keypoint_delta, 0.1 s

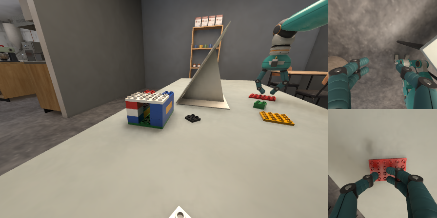R 464 114 545, 1 100 1, -76 0 65, 17, tips 0 -17 145, 12 16 147, -12 16 146. L -457 -44 -34, 0 100 0, 91 0 42, 60, tips 0 39 145, 12 -38 147, -12 -38 147. Base. Camera 151, 0 35 94, 100 0 0

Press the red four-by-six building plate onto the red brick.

R499511500503500497497500503t500500500i500500500m500500500 L500500500t500500500i500499500m500499500 B500500500
